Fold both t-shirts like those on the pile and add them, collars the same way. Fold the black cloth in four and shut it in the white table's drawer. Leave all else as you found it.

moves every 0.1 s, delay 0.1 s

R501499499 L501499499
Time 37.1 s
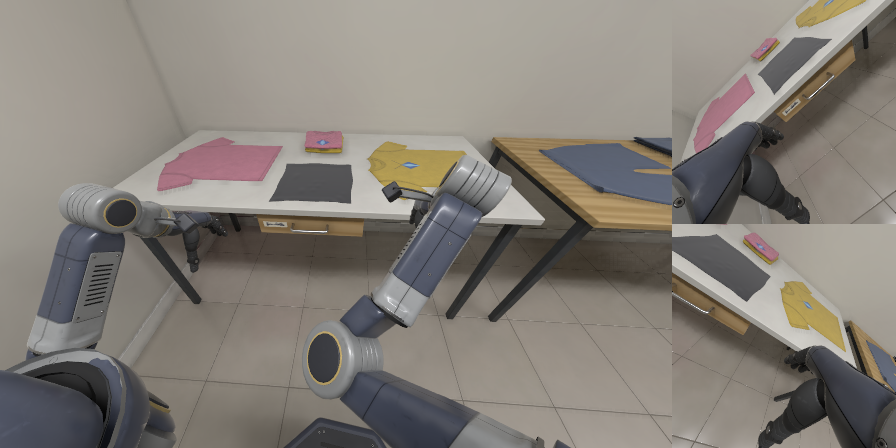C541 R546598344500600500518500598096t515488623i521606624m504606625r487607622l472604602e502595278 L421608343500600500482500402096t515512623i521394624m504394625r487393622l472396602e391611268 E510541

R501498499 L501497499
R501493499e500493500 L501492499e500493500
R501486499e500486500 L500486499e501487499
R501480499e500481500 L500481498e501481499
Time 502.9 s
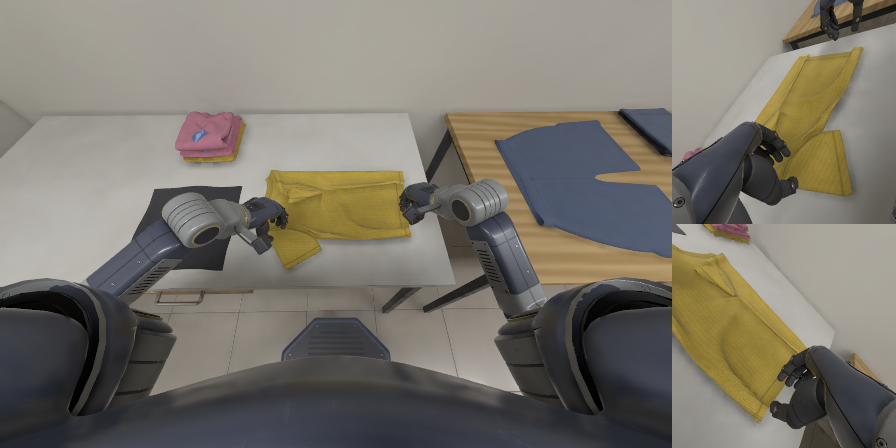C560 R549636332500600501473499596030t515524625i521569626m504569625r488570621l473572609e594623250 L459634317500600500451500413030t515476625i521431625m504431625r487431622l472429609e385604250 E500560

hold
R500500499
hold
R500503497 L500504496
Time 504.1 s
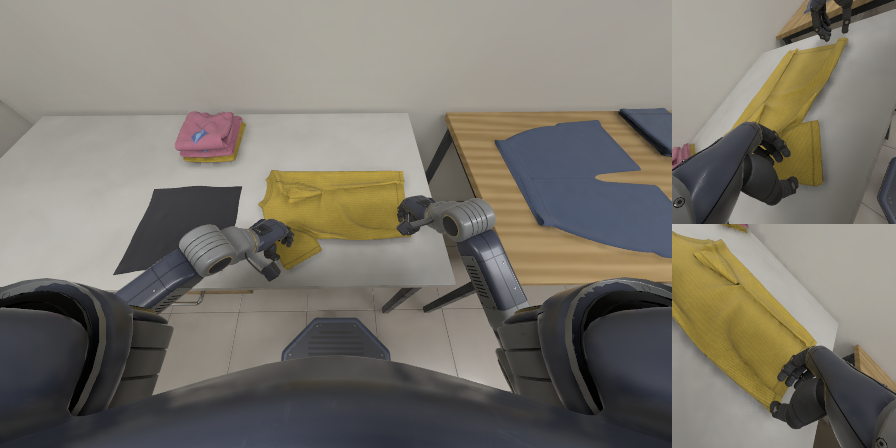C560 R549646329500600500477500597030t515524625i521569626m504569625r488570621l473572609e588626241 L462646308500600500451500413030t515476625i521431625m504431625r487431622l472429609e387607239 E500560

R500513499 L501513498
R500513499 L500513499
R500512499 L500512499
R500509499 L500509498
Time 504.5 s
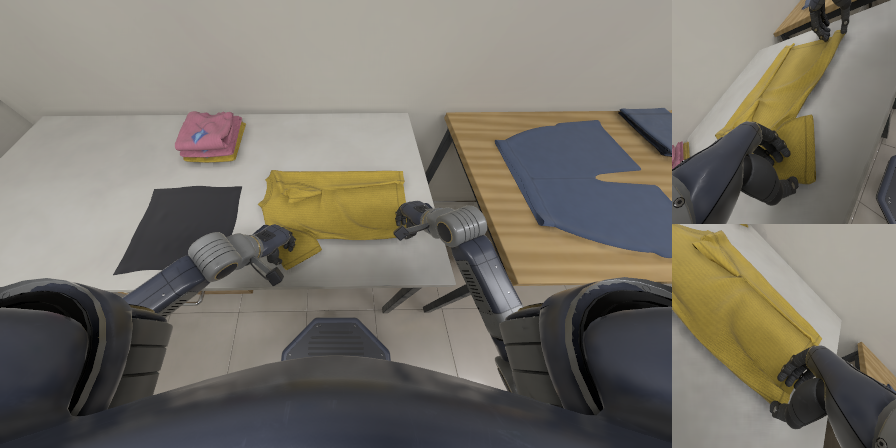C560 R549652328500600500478500598030t515524625i521569626m504569625r488570621l473572609e587627237 L462652308500600500451500413030t515476625i521431625m504431625r487431622l472429609e388607236 E500560

hold
hold
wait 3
R500500499 L500500499
R500502499 L500502499
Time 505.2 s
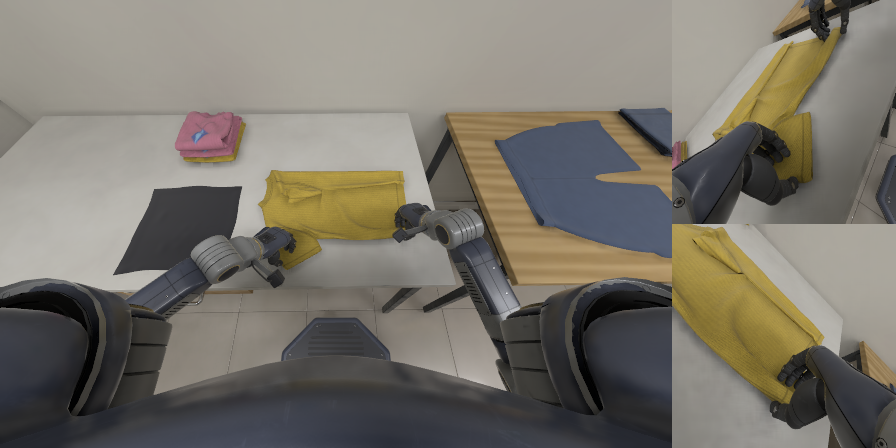C560 R549654328500600500478500598030t515524625i521569626m504569625r488570621l473572609e587627236 L462654308501600500451500413030t515476625i521431625m504431625r487431622l472429609e388607236 E500560

L500502500
R501501499 L500502500
R501502499 L500503499
R500502499
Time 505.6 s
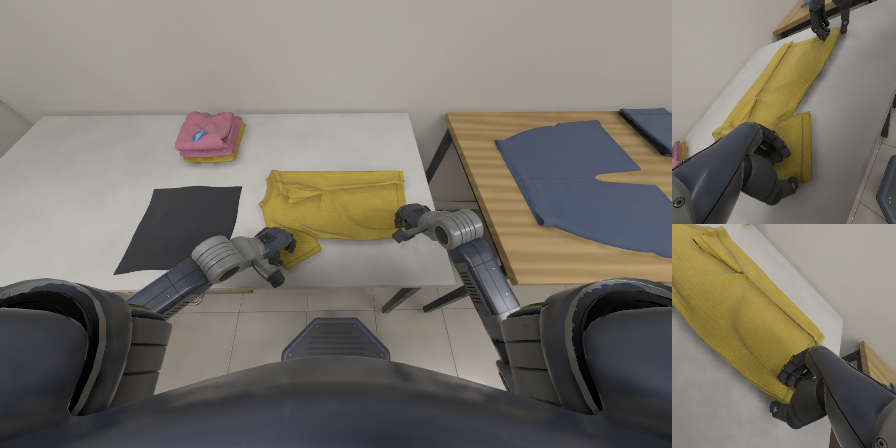C560 R549654329500600500478500597030t515524625i521569625m504569625r488570621l473572609e587626236 L462654308501600500451500413029t515476625i521431625m504431625r487431622l472429609e388607236 E500560

R500502499 L500503499
R500503499
hold
Li499499501
Ri499501500m500501501
Lm499499501
Li500498501
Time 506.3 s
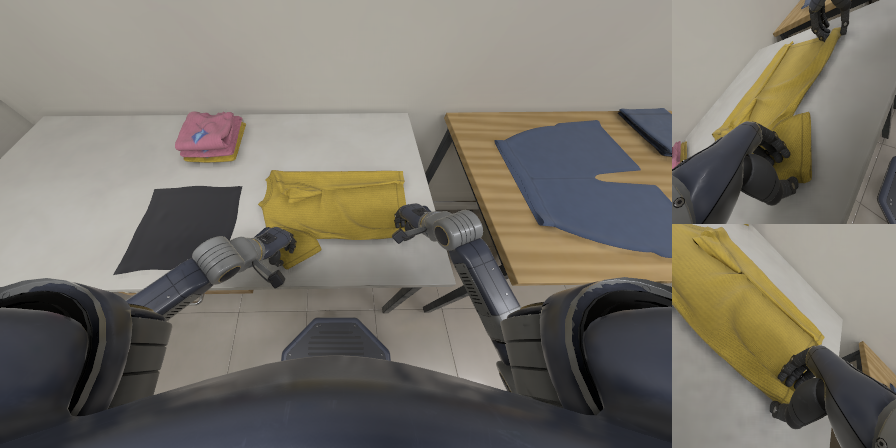C560 R549654329500600501478499597030t515524625i520569625m504569625r488570621l473572609e587626236 L462654308501600500451501413029t515476625i520432625m504432625r487431622l472429609e388608236 E500560

hold
R500503500t500507499i500496500m500495500r500496500l500495500 Lt500494500i501505500m500504501r500506500l501505500
R500503501 L500504500i501506500m501505500
R500503501t500506500i501496500m500495500r500496500l500495500 L500504501t500494500i500507500m501505500r500506500l500505500
R500503501t500504500i501496500m500495500r500496500l500495500 L500504501t500495500i500506500m500505500r500506500l500505500
R500503501t500503500i500496500r500496500l500494500 L500504500t500495500i500507500m500505500r500506500l500505500
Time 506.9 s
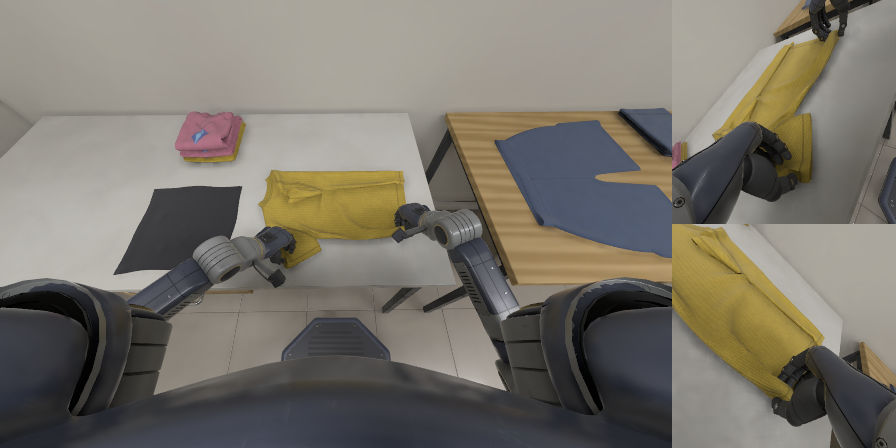C560 R548655329500600501478499597019t515531624i521565625m504564625r488566621l473567609e587627236 L463654309501600501451501413018t515470625i521437626m504436625r487437622l473434609e388608236 E500560

R500504501t500504500i500496500m500496500r500496500l500494500 L500504500t500495500i500507500m500505500r500506500l500505500
R500504501t500504500i500496500m500496500r500496500l500494500 L500504500t500495500i500507499m500505500r500506499l500505500
R500503501t500504500i500496500m500496500r500496500l500494500 L500504500t500495500i500508499m500505500r500506499l500505500
R500504501t500505500m500496501r500496500l500494500 L500503500t500494500i500507499m500505500r500506500l500505500
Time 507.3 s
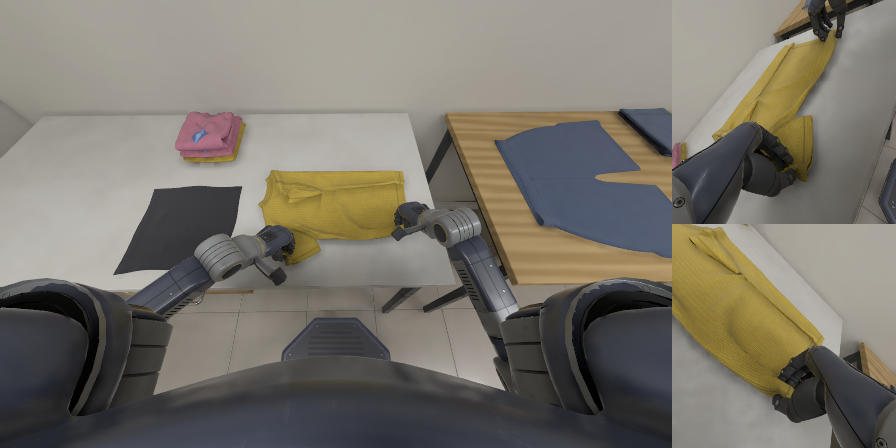C560 R548655331500600501478499597011t515534624i521560625m504559625r488561621l472559610e587627238 L463654310501600501451501413006t515464625i521444626m504442625r487444622l472440609e389609237 E500560

R500504501t500505500i500496501m500496501r500496500l500494500 L500503501t500494499i500506499m500505500r500505500l500505500
Rt500505500m500496501r500496500l500494500 L501504500t500492499i500506498m500505500r500505500l500505500
Rt500506499i500496500m500495500r500496500l500495500 Lt500494499m500505500l500505500
R500504499t500508499i500494499m500494499r500496500 L500503499t500496499i499501500m500505500l500505500
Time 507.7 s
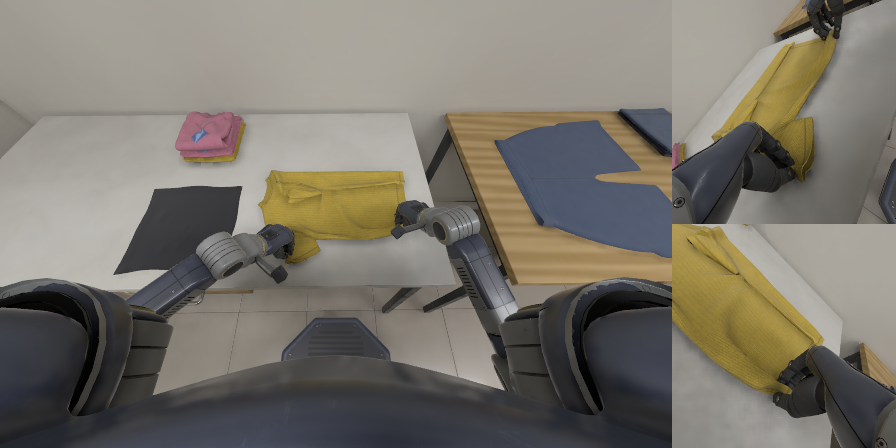C560 R548654332500600501478499597004t515537625i521556626m504555626r488556621l472552610e586627239 L463654310501600500451501413000t515462626i522449626m504448625r487451622l472446609e389609238 E500560

Rt500505499i500493499m500499499r500496500 Lt501489496i499505498m500501499r500501500
Ri500494499r500496500 Lt503476490i498512495m500504497
Rt501518494i499492497m501495498r500495500 Lt505464483i498518492m501507496
Rt503531486i499486493m501490496r500496500 Lt506462480i498520490m501509495
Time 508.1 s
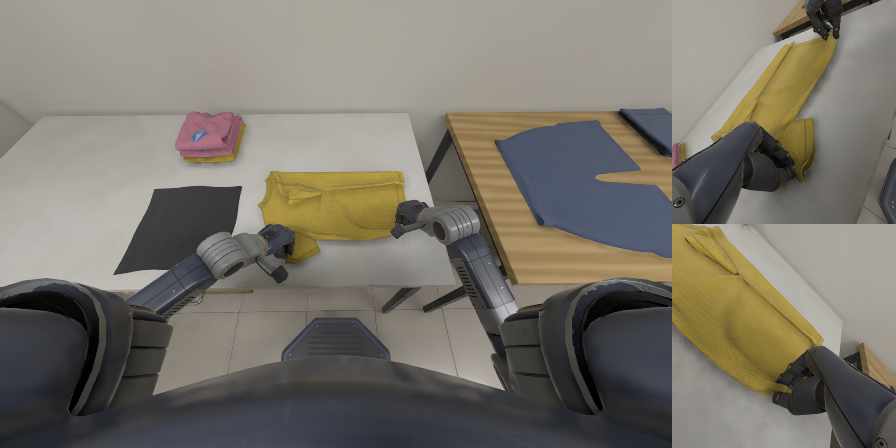C560 R548654332500600501478499597002t515537626i521553626m504554626r488551621l472549610e586627239 L463654310501600500451500413000t514461625i521449626m504450625r487453622l472451609e389609238 E500560

Rt505540479i498480490m501488494
Ri498480490
hold
Li498521490
hold
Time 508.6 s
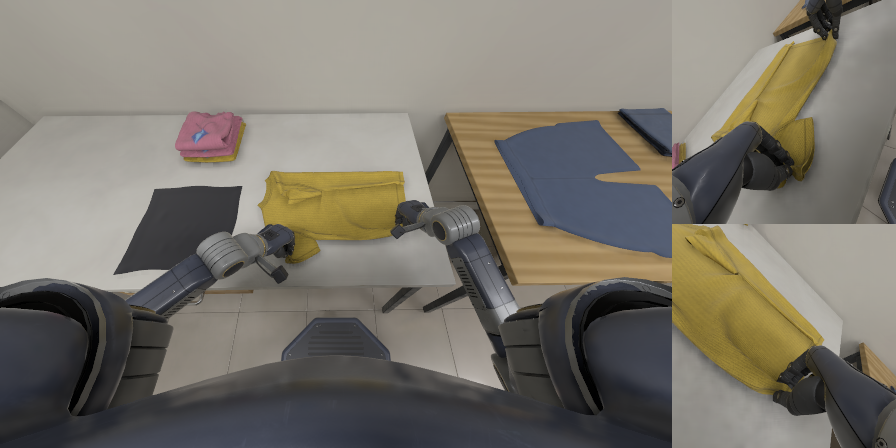C560 R548654332500600501478499597000t516539625i521554626m505553626r488547621l472549610e586627239 L464654310501600500451500413000t513457624i521449626m504450625r487453622l472451609e389609238 E500560

R501502500497500500500 L499497502499499501500
R501497502495501500500 L499487507497498502500
R501492504494501500500 L501478511495497502500t506466482
R500489505494501500500 L501475513494497501500
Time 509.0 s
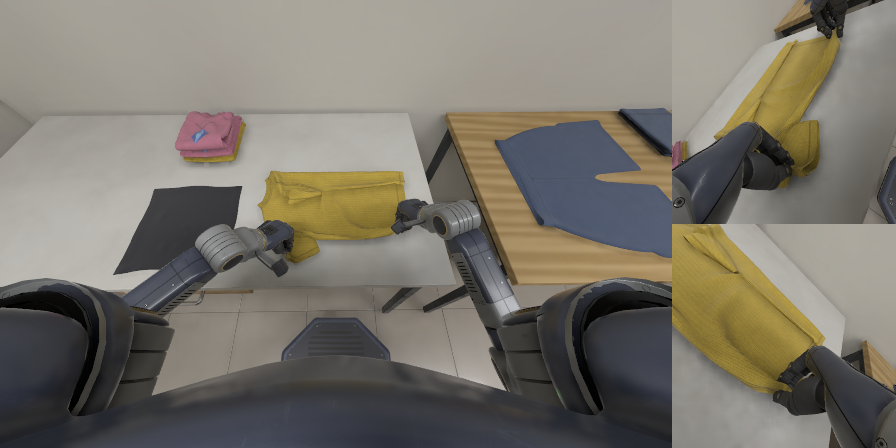C560 R548653332500600495479505598000t516539625i521554626m505553626r488547621l472549610e586627244 L463649313499600496454496411000t513456624i521449626m504450625r487453622l472451609e390611244 E500560

R500488506494501500500e505496525 L501476515495498501500
R501488506495501500500e506494525 L500477516495498501500
R500488507495501500500e509492525 L500478518495497501500
R500489508495501499500 L500479521495497501500
